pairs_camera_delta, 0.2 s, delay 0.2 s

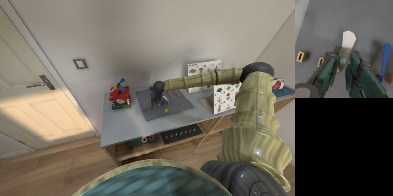R 59 35 878, -10 48 87, 95 -22 22, 18. Base. Head -21 42. Camera 1488, 0 -74 -68

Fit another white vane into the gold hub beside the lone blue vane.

position x=+0 y=+0 z=+0 grip=-18
